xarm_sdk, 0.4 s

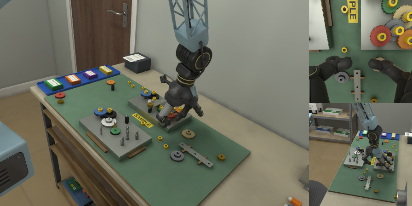R 682 -124 80, 2 12 -99, 97 -24 -1, 32, tips 0 -29 158, 30 125 157, 0 27 160, -30 125 157. Camera 47 -420 596, 72 44 -54, 57 -82 10
arm.set_servo_cartesian([681.9, -123.9, 80.0, -179.6, -6.8, 75.9])
arm.set_gripper_position(180)
arm.move_thumb(0.0, -29.0, 157.8)
arm.move_index(30.3, 124.5, 157.2)
arm.move_middle(0.0, 26.5, 159.8)
arm.move_ring(-30.3, 124.6, 157.1)

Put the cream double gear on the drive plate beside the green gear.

arm.set_servo_cartesian([732.4, -174.4, 57.5, -180.3, -6.5, 74.5])
arm.set_gripper_position(179)
arm.move_thumb(0.0, -28.6, 157.9)
arm.move_index(30.3, 123.6, 157.1)
arm.move_middle(0.0, 26.0, 159.6)
arm.move_ring(-30.3, 124.6, 157.4)
